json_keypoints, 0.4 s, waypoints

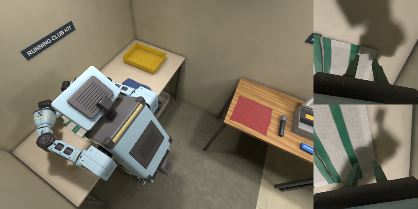R 665 -64 59, 0 0 -100, 100 0 0, 35. L 661 133 62, 1 1 -100, 100 0 1, 35. Base. Camera -334 267 1204, 28 -48 -83, -86 -50 0
{"right": {"points": [665.7, -63.9, 178.8, 637.8, -64.3, 58.9, 693.0, -64.3, 58.8]}, "left": {"points": [659.8, 132.0, 181.6, 688.0, 133.0, 61.7, 633.1, 132.8, 61.4]}, "base": [0.0, 0.0, 0.000]}

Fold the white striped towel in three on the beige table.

{"right": {"points": [669.8, -125.9, 139.1, 642.1, -126.4, 19.1, 697.3, -126.3, 19.1]}, "left": {"points": [665.9, 131.8, 142.3, 693.2, 132.6, 22.2, 638.3, 132.7, 22.3]}, "base": [-0.1, 0.0, 0.000]}
